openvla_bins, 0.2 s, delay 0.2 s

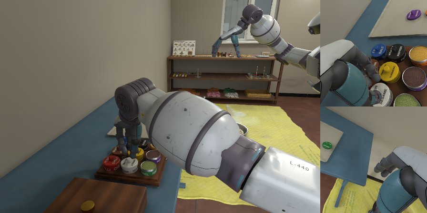R 400 -314 1240, 2 94 35, -91 -12 39, 119, tips 21 -14 152, 30 130 154, 6 130 155. L -100 147 686, 2 94 35, 55 28 -79, 18, tips 21 -39 153, 34 -77 154, 8 -77 154. Base. Camera 1265, -2 -94 -35

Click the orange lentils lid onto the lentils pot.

128 128 128 128 128 128 255 128 128 128 128 128 128 128 128 128 143 116 159 128 128 128 40 128 128 129 128 128 128 128 128 128 128 128 128
